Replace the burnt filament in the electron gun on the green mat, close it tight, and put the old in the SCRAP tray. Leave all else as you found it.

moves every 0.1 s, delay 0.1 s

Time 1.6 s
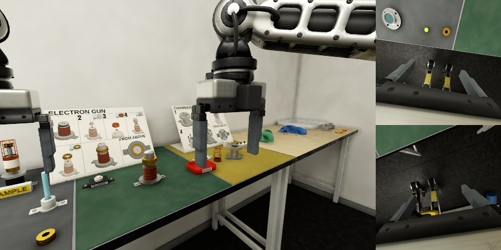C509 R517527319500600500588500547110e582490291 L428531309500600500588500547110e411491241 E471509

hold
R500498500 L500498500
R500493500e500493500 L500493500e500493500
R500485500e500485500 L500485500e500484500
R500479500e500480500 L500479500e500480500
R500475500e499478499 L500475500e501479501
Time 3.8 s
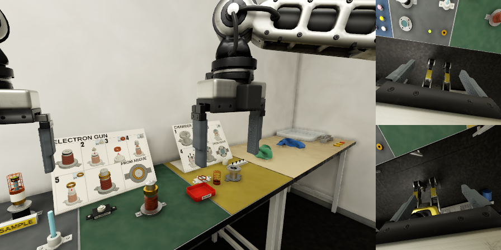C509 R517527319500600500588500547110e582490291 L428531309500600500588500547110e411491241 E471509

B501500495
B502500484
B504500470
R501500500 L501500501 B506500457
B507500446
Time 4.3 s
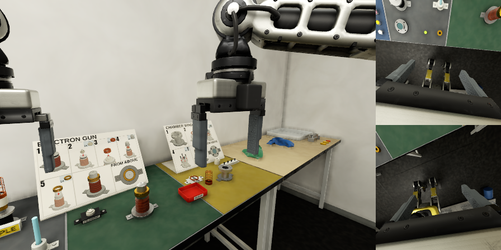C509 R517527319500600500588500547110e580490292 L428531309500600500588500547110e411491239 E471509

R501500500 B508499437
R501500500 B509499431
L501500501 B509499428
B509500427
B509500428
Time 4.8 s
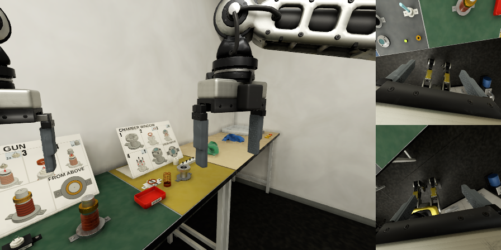C509 R518527319500600500588500547110e582490291 L428531309500600500588500547110e412491241 E471509

B509499432
B508499439
B507500449
B505500459
L499499499 B504500471
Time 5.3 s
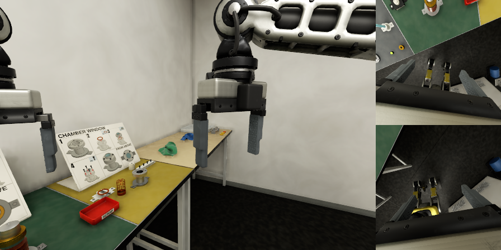C509 R518527319500600500588500547110e581490292 L428531310500600500588500547110e411491239 E471510

L499499499 B502500485
R499500500 B504500500
B514500514
L499501500 B528501526
R498501503 B542501538
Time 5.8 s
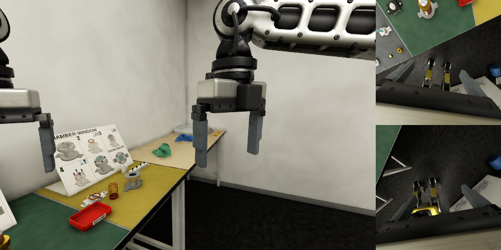C509 R517527319499600501588500547110e583490289 L428530309500600500588500547110e412491241 E471509

R497501502 B552502547
L498500500 B557502551
B557503551
B553503548
B545502542
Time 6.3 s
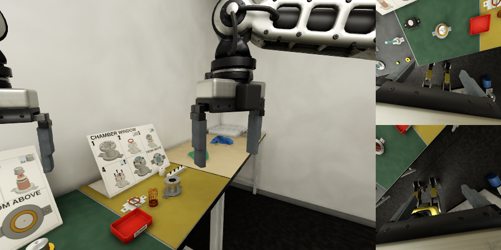C509 R517527319500600500588500547110e584490286 L428531309500600500588500547110e413491239 E471510

B534501531
L502499499 B520500518
R503499498
R503499498 L502499499
L502499499
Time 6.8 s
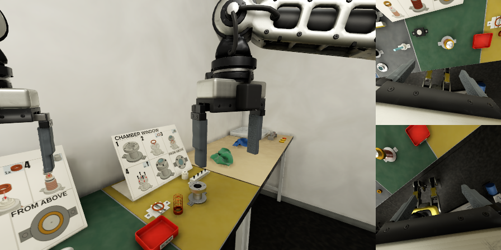C509 R517527319500600500588500547110e581490291 L428531309500600500588500547110e411491240 E471510

hold
hold
hold
hold
E506504
E527522
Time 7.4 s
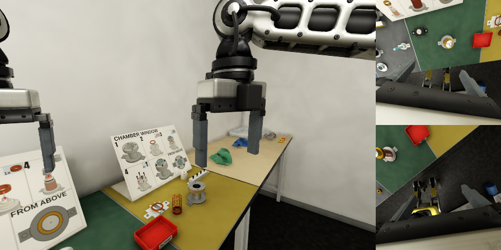C509 R517527319500600500588500547110e582490291 L428531309500600500588500547110e411491241 E471509

E558547
E589572
E605585
E601581
E576561
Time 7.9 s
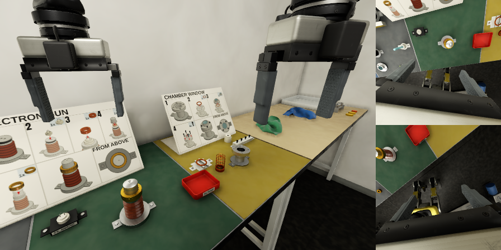C524 R545521308500600500599500516110e597484261 L458525327500600500599500516110e420485267 E489525

hold
hold
hold
hold
hold
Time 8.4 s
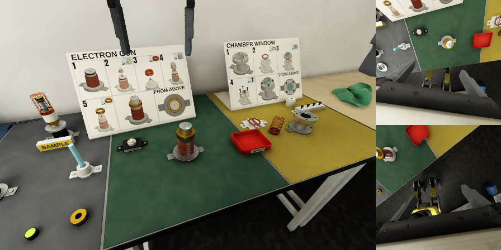C536 R564517294500600500600500491110e602480235 L484520335500600500600500490110e432481287 E504537

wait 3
R501499500500501501500
R503498499501503503500
R505496499502505505500
R507495499502506508500e508506490
R509494499502508511500e510508487
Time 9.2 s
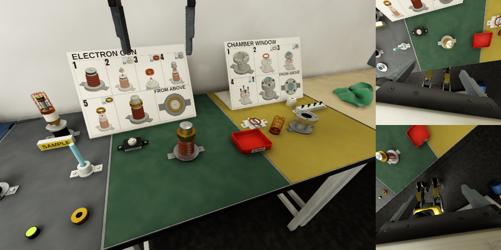C536 R566515293494600502599506485110e604481233 L485520335500600500600500490110e433481287 E505537

R511492498503509513500e513512485
R513491497504511515500e515516483
R514490497504512517500e517520483
R515489498503512520500e518523483
R515489498503512523500e518527484
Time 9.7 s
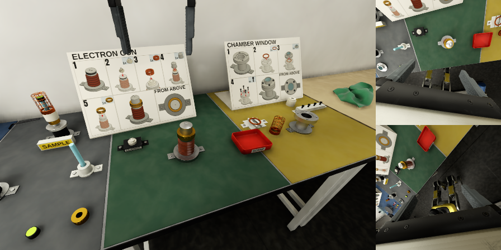C536 R573511292467594513588535467110e612489224 L485520335500600500600500490110e433481287 E505537

R516489499503512526500e519533485
R517489499502511528500e518536488
R516488501501510530500e517539492
R515488502500508531500e516542497
R515488504500505533500e514544502
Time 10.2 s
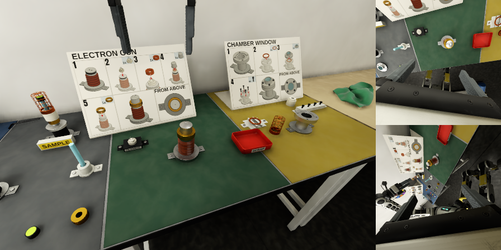C536 R581504291432568527554571456110e622507217 L485520335500600500600500490110e433481287 E505537

R513489507499502534500e512546510
R510489509497499534500e510547517
R507488512495496534500e505544523
R503487515494492534500e502541530
R498485519493488532500e497537538
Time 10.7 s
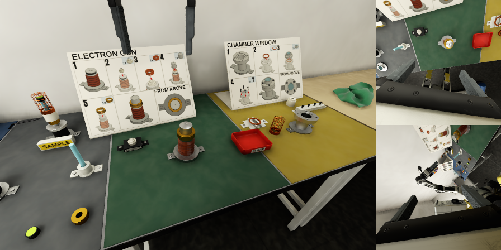C536 R588497296404508525494587450110e627533223 L485520335500600500600500490110e433481287 E505537

R491484522492485529500e493531544
R483488527492484524500e488526549
R472501536494486513500e484517551
R458524545499491497500e481508549
R447548549505497482500e480500546
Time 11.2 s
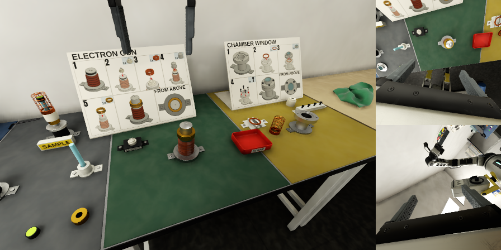C536 R578494312404471501477573436110e623548249 L485520335500600500600500490110e433481287 E505537

R447562546509500473500e480497538
R453567539511499468500e480492534
R460566533512497466500e480488531
R468563528512496466500e481485528
R477559524512494466500e480483526
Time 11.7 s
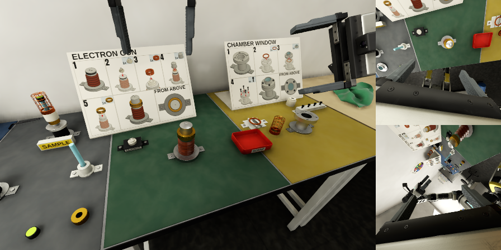C536 R552527335403524495524583449110e611545271 L485520335500600500600500490110e433480287 E505537

R486553521512493466500e480482523
R494545519511492466500e479481521
R501538518510492467500e480481518
R507530517509492469500e481480514
R512522515508493471500
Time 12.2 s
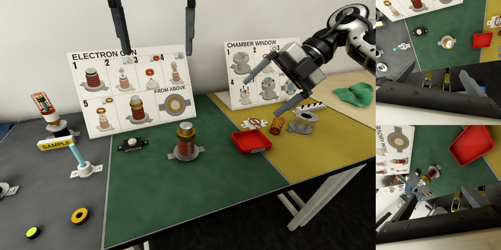C536 R547551345433574492572562470110e600536284 L485521335500600500600500490110e433481287 E505537

R514514514507494473500
R515509512506494476500
R515504511505495478500
R515500509504496481500
R513498508503496484500
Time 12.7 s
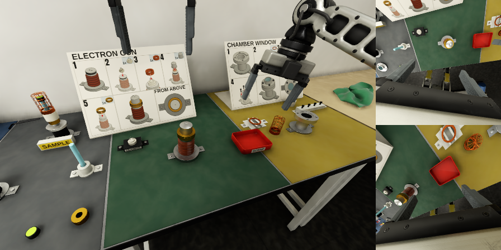C536 R555558353481598497597518486110e591526290 L485520335500600500600500490110e433481287 E505537

R511497506503497487500
R508497505502499491500
R505498503501500495500
R502499501501499497500
hold
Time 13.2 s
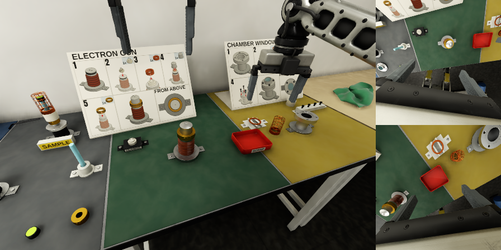C536 R560557355500600500599500490110e587522291 L485520335500600500600500490110e433481287 E505537

R500500500500500500500
hold
R499500500500500500460 L500500500500500500466
R500500500500500500460 L502506502500503500500
R500500500500500500460 L506515504500508500500
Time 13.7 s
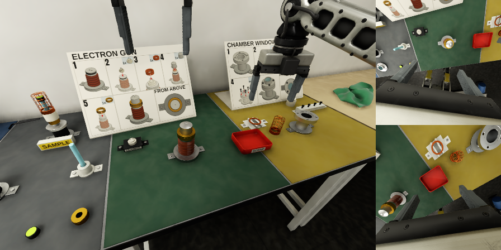C536 R560557355500600500600500490083e587522291 L485521335500600500599500490084e433481287 E505537

R500500500500500500476 L511527508500513500500
L514537511500516500500
L516543512500518500500e509517516
L518545513500519500500e512518516
L517546512500519500500e511520517
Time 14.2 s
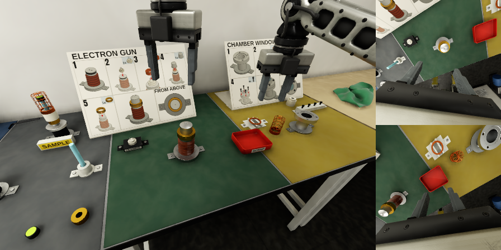C536 R560557355500600500600500490046e587522291 L491536339500600500594500466076e435487294 E505537

L515547511500519500500e509522517
L510549508500519500500e505523515
L506550505501519499500e501522513
L502546502501519499500e498520510
L500540500500519500500
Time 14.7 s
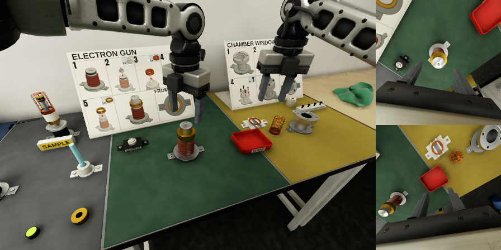C536 R560557355500600500600500490046e587522291 L498566344500600500573500431076e440499303 E505537

L500532500500517500500
L500524500500514500500
L500514500500520500500
L500505500500532500500e498505502
L500501500500539500500e496504501
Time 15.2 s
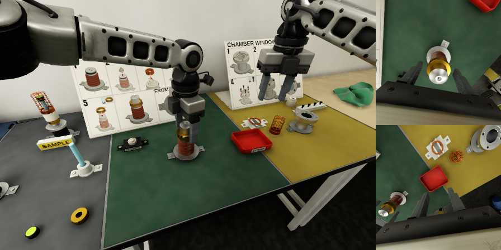C536 R560557355500600500600500490046e587522291 L498579344500600500541500409076e439508306 E505537

L500500500500541500500
L500500500500531500500
L500500500500514500500
L500500500
L500500500
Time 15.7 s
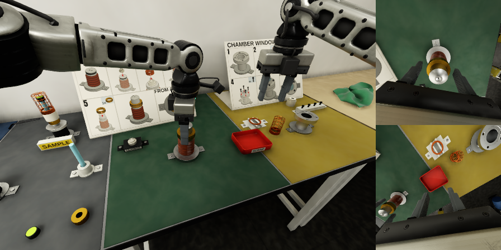C536 R560557355500600500600500490046e587522291 L498579344500600500491500400076e438511308 E505537

L500500500500499500466
L500501500
L500502500
hold
hold
L500502500500487500500e501496498
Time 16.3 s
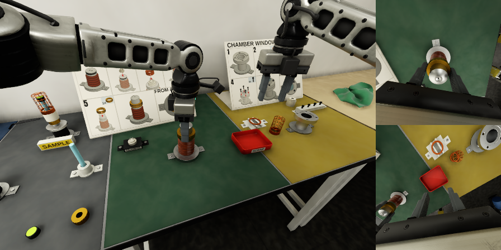C536 R560557355500600500600500490046e587522291 L498579344500600500492500400054e438511308 E505537

L500502500500466500500
L500502500500453500500e503492497
L500502500500449500500
L500502500500449500500e504491497
L500502500500449500500
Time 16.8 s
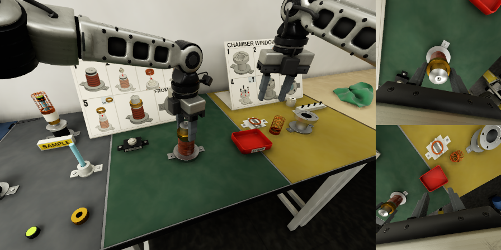C536 R560557355500600500600500490046e587522292 L498579344500600500559500419054e439508307 E505537

L500502501500449500500
L500501501500449500500e507491496
L500501501500448500500e504495498
L499501501500448500500
L499501501500449500500e501499500
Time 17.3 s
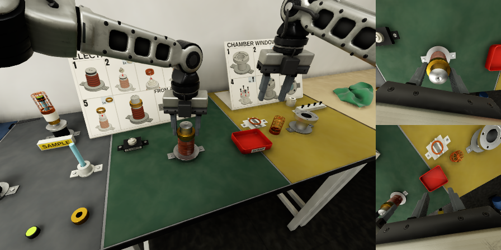C536 R560557355500600500600500490046e587522292 L498579344500600500600500503054e441504305 E505537

L499501501500449501500
L499501501500449500500e500501501
L499501501500449500500
L499501501500449500500e501500500
L499501501500449501500e499502500
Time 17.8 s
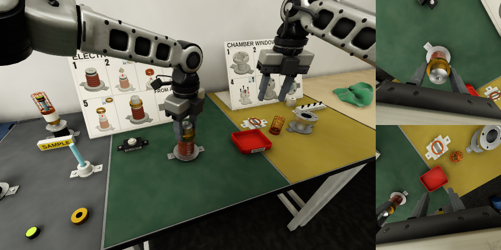C536 R560557355500600500600500490046e587522291 L498579344501600500562500578054e441503305 E505537

L499501500500449500500
L499500500500449500500
L499500500500463500500
L499500500499484501500
hold
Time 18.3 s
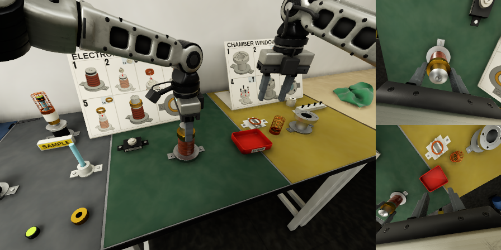C536 R560557355500600500600500490046e587522291 L498579344501600501479500598054e442502304 E505537

L499500500500499500500
hold
hold
L499500500500501500510
hold
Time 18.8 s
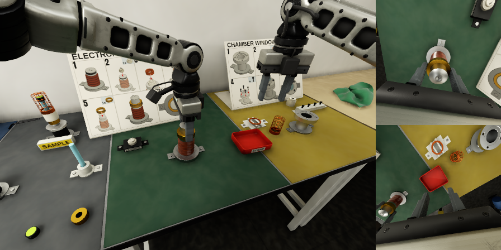C536 R560557355500600500600500490046e586522291 L498579344500600500475500597054e443502304 E505537

hold
L500500500500514500500
L500500500500536500500e497505503
L500501500500550500500
L501501500500553500500
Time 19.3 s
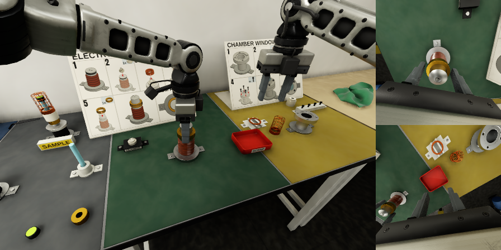C536 R560557355500600500600500490046e587522291 L498579344500600500511500599064e442503304 E505537

L500501500500553500500e496509504
L500500500500553500500
L500500500500554500500
L500500500500554500500e497508503
L500500500500553500500
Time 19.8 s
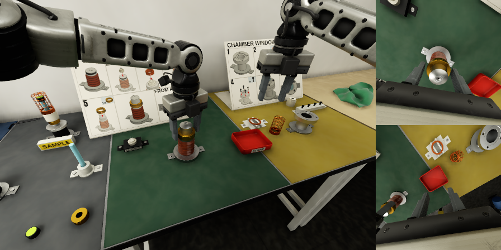C536 R560557355500600500600500490046e587522291 L498580344500600500591500542064e438509307 E505537

L500500500500553500500
L499501500500553501500e498507502
L500501500500553500500
L501500500500554500500e498506502
L500500501500554500500
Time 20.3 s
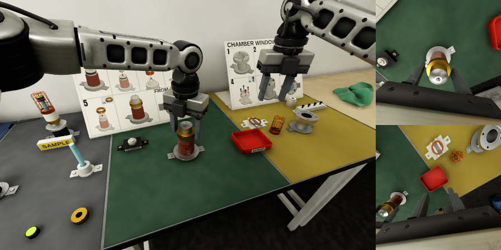C536 R560557355500600500600500490046e587522291 L498579344500600500589500454064e437513308 E505537

L500500500500553500500
L500501500500553500500e499505501
L500501500500554500500
L500500500500554500500
L499500500500553500500e498505501
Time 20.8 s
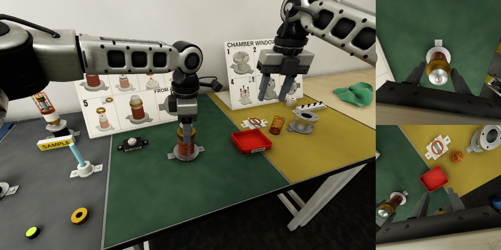C536 R560557355500600500600500490046e587522291 L498580344500600500496500400064e436516309 E505537

L500500500500553500500
L501500500501554500500
L500501500501554500500e499504501
L500501499500553500500
L500500500500553500500
